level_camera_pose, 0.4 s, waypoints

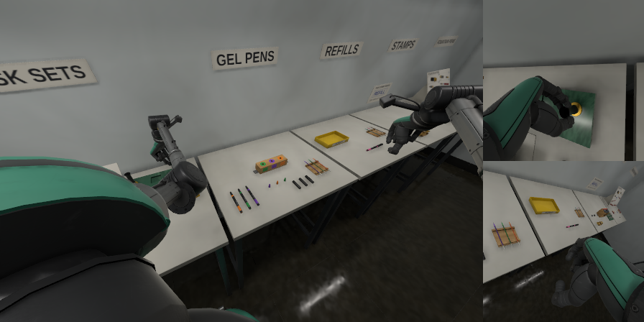R 486 313 446, 0 100 -1, 50 1 87, 26, tips 16 19 107, 16 76 108, 6 43 75, -10 40 66, -22 39 60. L -342 483 598, 30 94 -16, 85 -34 -41, 16, tips 17 -27 124, 23 -56 125, 6 -60 125, -10 -41 57, -21 -40 52. Base. Head 35 38. Camera 580, -1 63 78, 100 2 0
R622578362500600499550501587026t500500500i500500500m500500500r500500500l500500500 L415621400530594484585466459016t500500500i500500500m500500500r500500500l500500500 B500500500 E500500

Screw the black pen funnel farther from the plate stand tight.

R621578362500600499550500587027 L415621400508594466525466410001t497489497i499504499m500505498r500499499l500499499
